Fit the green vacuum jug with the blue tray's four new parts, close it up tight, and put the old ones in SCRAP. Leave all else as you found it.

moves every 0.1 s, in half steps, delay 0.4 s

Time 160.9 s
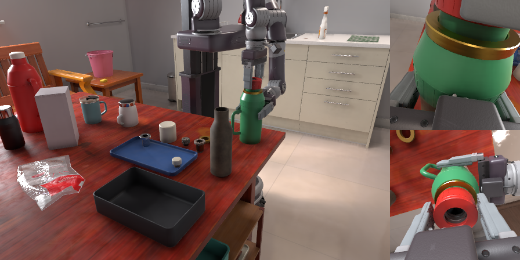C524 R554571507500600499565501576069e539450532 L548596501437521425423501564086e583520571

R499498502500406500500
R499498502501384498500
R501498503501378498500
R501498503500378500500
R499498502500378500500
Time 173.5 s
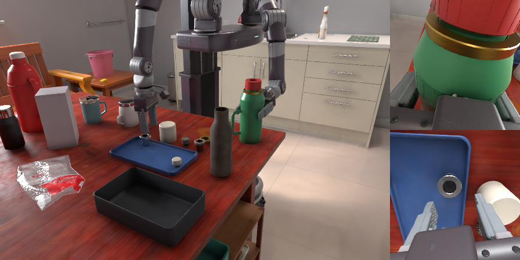C524 R454607496501600500531500595060e470485518 L548596501438521425423501564086e584520571

hold
hold
hold
hold
R500498500
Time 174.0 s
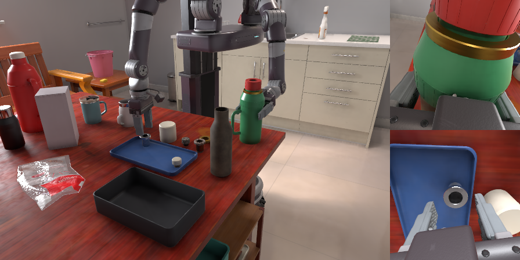C524 R451609496501600500532500595060e468487519 L548596501437521425423501564086e584520571

R501498498
hold
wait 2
R500514504
R501530507
R501534507
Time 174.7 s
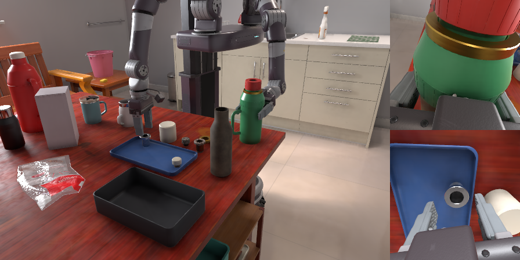C524 R451609496500600499532500595060e468487518 L548596501437521425423501564086e584520571

R500526504
R500514504
hold
hold
R500496500502500501477
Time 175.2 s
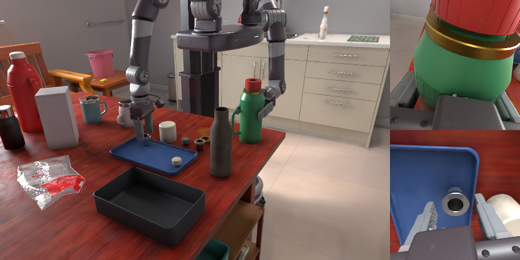C524 R451615496500600500532500595060e468492518 L548596501438521425423501564086e584520571

R500498500
hold
hold
hold
R501498503498500499495
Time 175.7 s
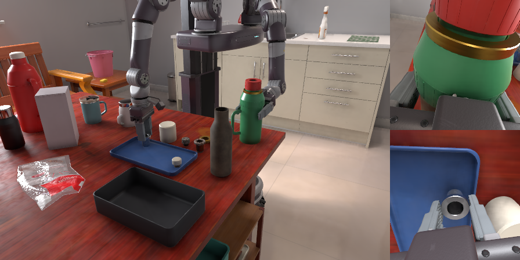C524 R450616496500600500532500595041e468494518 L548596501438521425423501564086e584520571

hold
hold
hold
R501476503
R505452503500498500500
R525434505500488500500
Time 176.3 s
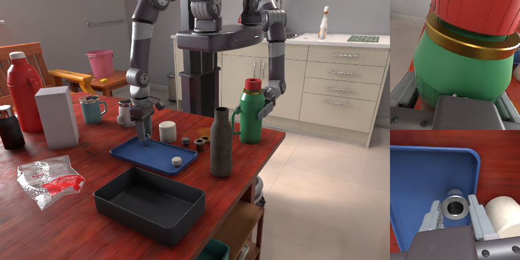C524 R450616497500600500532500595041e467494518 L548596501437521425423501564086e584520571

R549430506502476501500
R575424509502464501500
R593422513501452498500
R606424515501440498500
R613430514501434498500
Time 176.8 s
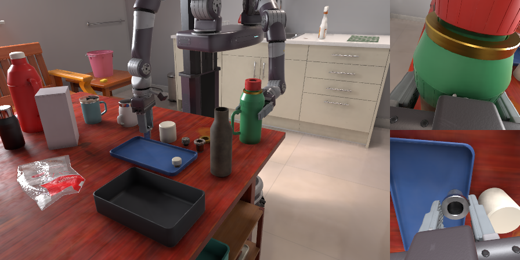C524 R456604497499600500523501597041e472482518 L548596501437521425423501564086e584520571

R615434515501432498500
R615436515502432496500
R615436515502430496500
R615434515501430498500
R615434515501430498500
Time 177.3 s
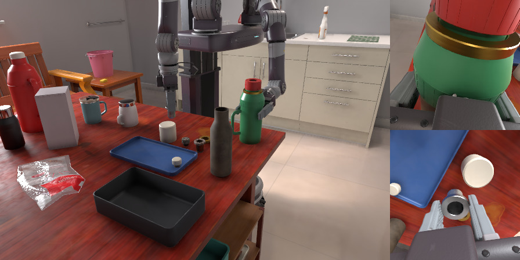C524 R480586499499600499477500597041e488465520 L548596501437521425423501564086e584520571

R615436515501430498500
R613436514502432496500
R613436514502432496500
R616438513502430496500
R618444514501430498500
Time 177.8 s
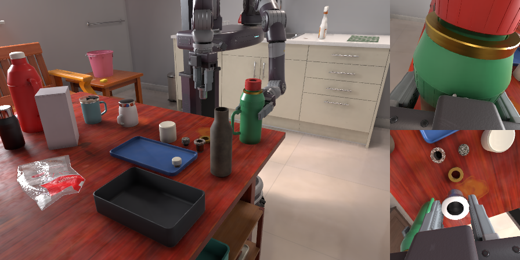C524 R510570503499600499424499565041e510449528 L548596501437521425423501564086e583520571

R607464513503436499500
R592486512501446498500
R569498508502460496500
R546502507502472496500
R525502505501484498500
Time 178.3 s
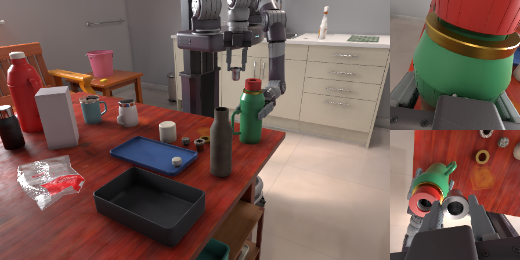C524 R540554506499600499400499508041e526439540 L548596501437521425423501564086e583520571

hold
hold
hold
hold
hold
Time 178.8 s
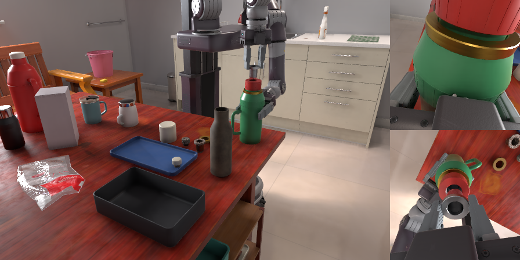C524 R554554507500600500402500480041e534440541 L548596501437521425423501564086e583520571

R500498504
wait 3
R501500503490500497500
R500502504482500495500
R499502506481500497500
R500502504483500498500
R501504503489500499500
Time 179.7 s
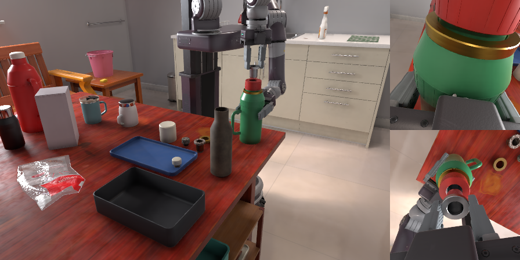C524 R554554507500600500402500480041e534440541 L548596501437521425423501564086e583520571

R500506504
R500504504498500499500
R499502506
R498502508502500501500
R499502506506500501500
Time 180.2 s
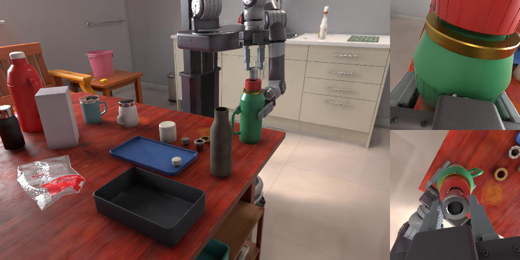C524 R554556508503599486402500480041e533439545 L548596501437521425423501564086e583520571

R500502500511500501500
R502506496514500503500
R502518496514500503500
R501528498508500502500
R500532500506500501500
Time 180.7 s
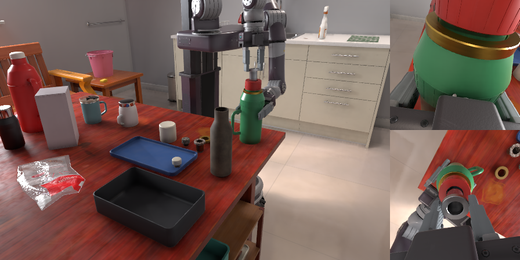C524 R554557508502599489402500480041e533439544 L548596501437521425423501564086e583520571

R500528500504500500500
R500516500
R501504503500500500500
hold
hold
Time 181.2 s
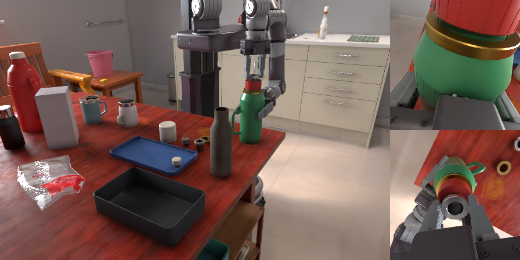C524 R554564507500600499402500480041e537444537 L548596501437521425423501564086e583520571

R499500502500500500520
hold
hold
R501498503
hold
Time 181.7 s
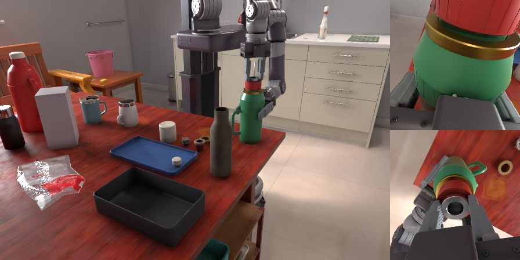C524 R554565507500600500402500480049e537446535 L548596501437521425423501564086e583520571

hold
R499494502
R499476502
R496458500500500500490
R477460487500496500500
R453474470500490500500
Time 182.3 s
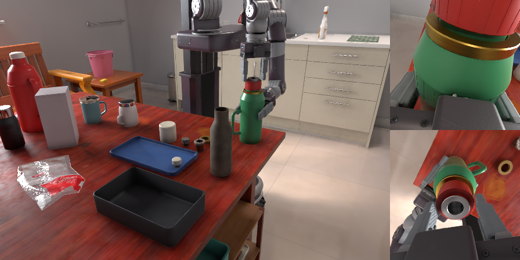C524 R554565507500600500402500480061e537446535 L548596501437521425423501564086e583520571

R430502453500484500500
R415528439500478500500
R411552437499474502500
R412568440499472502500
R414574444499472502500
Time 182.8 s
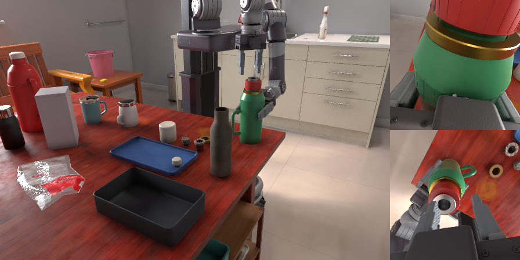C524 R547558502501600499403501475051e532442537 L548596501437521425423501564086e583520571

R416578445499472502500
R417578443497472501500
R417578443497470501500
R416578445497470501500
R417578443496472503500
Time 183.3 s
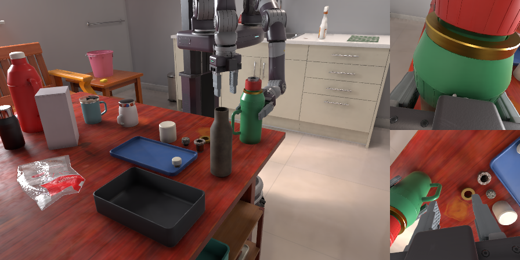C524 R524574486501600501412501453051e521453521 L548596501438522425423501564086e583519571

R419578444496472503500
R419578444497472501500
R423572449497474501500
R433562456497476501500
R449546468496482503500
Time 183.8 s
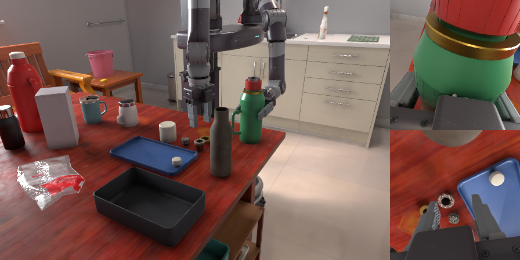C524 R502595470501600501427501432051e507474506 L548596501438522425423501564086e584519571

R467532477496488503500
R483516489
hold
hold
hold
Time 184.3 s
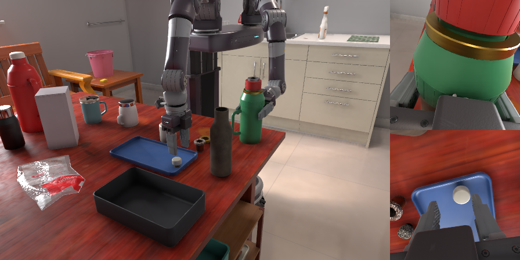C524 R485611458501600500443500418051e495499500 L548596501438521425423501564086e584519571

R501518503500500500500
R499536502
R499540502
R499530502
R501516503
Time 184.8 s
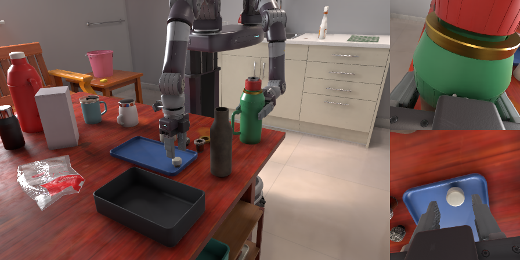C524 R484612457500600499444499417051e495500500 L548596501438521425423501564086e584520571

hold
hold
R501498503500500500471
hold
hold
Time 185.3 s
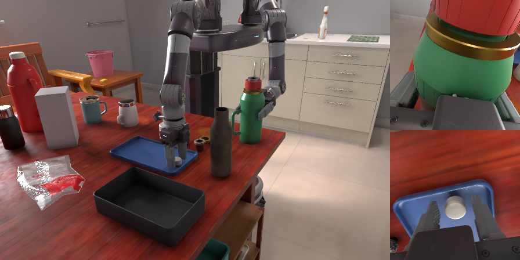C524 R484621457500600500444500417051e495509500 L548596501438521425423501564086e584519571

hold
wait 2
R500476504500500500490
R503452506
R521438516500504500500
R540434531500508500500
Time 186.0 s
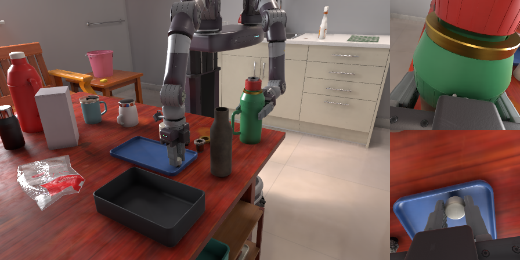C524 R484621457500600500444500417030e495509500 L548596501438521425423501564086e584520571

R559426546502512501500
R574420557503514499500
R583418561503516499500
R583420564501516498500
R582420563501516498500
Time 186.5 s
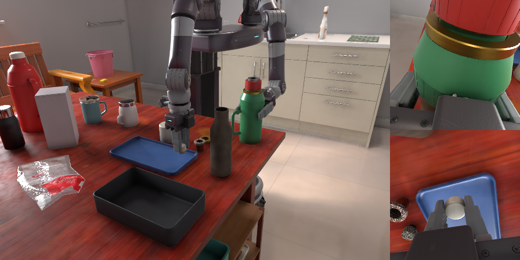C524 R490608461500600499440499420030e497495501 L548596501437521425423501564086e584520571

R582418563503516499500
R582418563503516499500
R582418563503516499500
R582420563503516499500
R583422561503516499500
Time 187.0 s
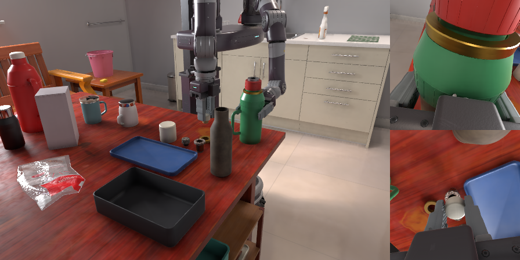C524 R511587477499600499429499429030e511470509 L548596501437521425423501564086e584520571

R584422562501516498500
R585426565501516498500
R582444563503512499500
R577466558503508499500
R561482547
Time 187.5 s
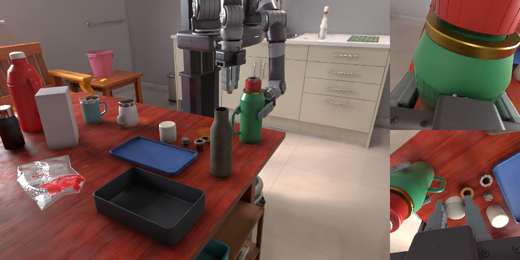C524 R535564494499600499419499441030e526447529 L548596501437521425423501564086e583520571

R542490532501502498500
R522494519
hold
R501498503501500498500
hold
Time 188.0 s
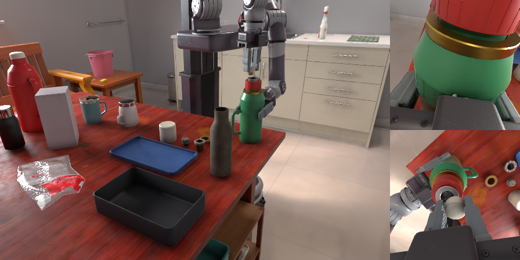C524 R552556506499600500415499447030e533441540 L548596501437521425423501564086e583520571

hold
R502508501
R503516499
R503518499
R502514501
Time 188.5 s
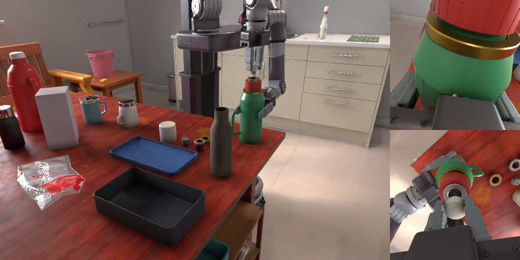C524 R553556507500600500415500447030e534440541 L548596501437521425423501564086e583520571

R501512503
R501510503
R501506503
hold
R501504503498500499500
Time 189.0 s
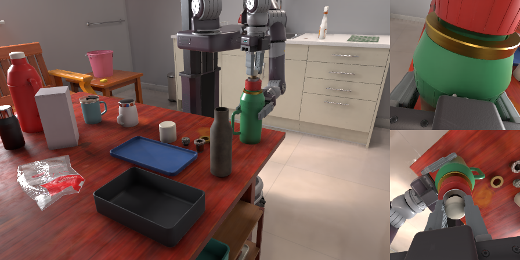C524 R554560507500600500415500447030e535443538 L548596501437521425423501564086e583520571

hold
hold
R501514503
R501522503
R501528503
R501534503
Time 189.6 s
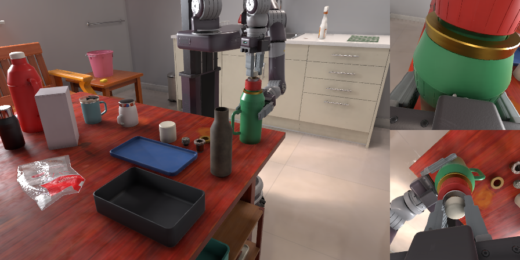C524 R554561507500600499415500447030e536443538 L548596501437521425423501564086e583520571

R500530504
hold
R500528504502500501500
hold
hold
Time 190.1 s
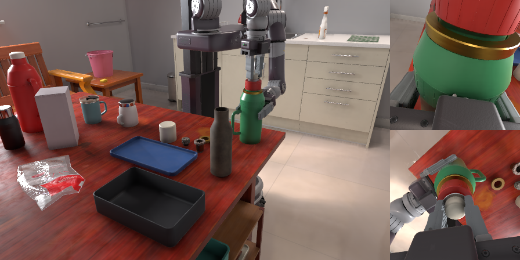C524 R554563506500600499415500447030e537445536 L548596501437521425423501564086e583520571

R500518504
R500508504
R500500504
R500494504
R500492504
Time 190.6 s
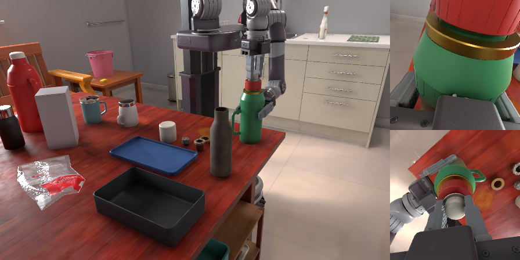C524 R554563506500600499415499447030e537445536 L548596501437521425423501564086e583520571

hold
hold
R500492504500500500521
hold
hold
hold
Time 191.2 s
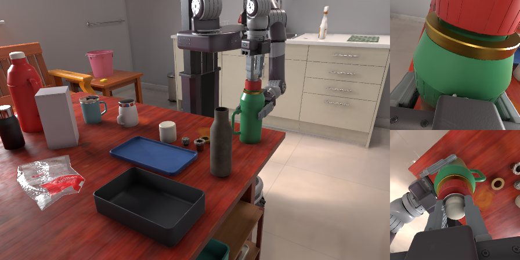C524 R554562506500600499415500447030e536444537 L548596501437521425423501564086e583519571

hold
hold
R498486504
R498466504
R488456498500506500535
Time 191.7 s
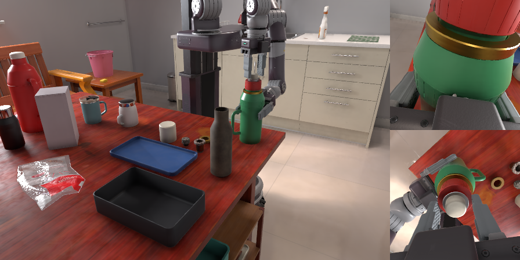C524 R554562507500600499415500447051e536444537 L548596501437521425423500564086e583520571

R467460489500514500500
R437482477500524500500
R410508469500536500500
R395532467500544500500
R392552477499542502500
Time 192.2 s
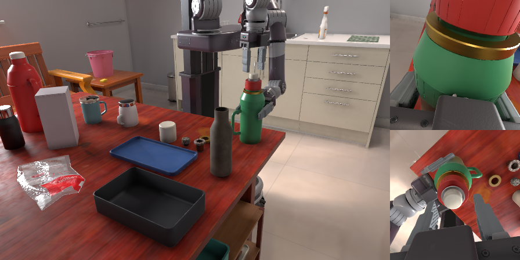C524 R552555506500600499413500450072e534441540 L548596501437521425423501564086e583520571

R392566484499540502500
R395570492499540502500
R395572500499540502500
R396574507499540502500
R397576514499540502500
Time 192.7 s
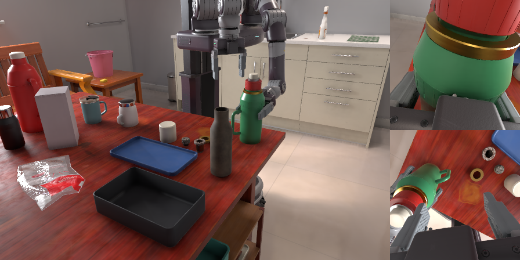C524 R527562498501600500402501481086e522443534 L548596501438521425423501564086e583520571

R398574524498540504500
R400572532498540504500
R401572539499542502500
R406568542499540502500
R417562543499536502500
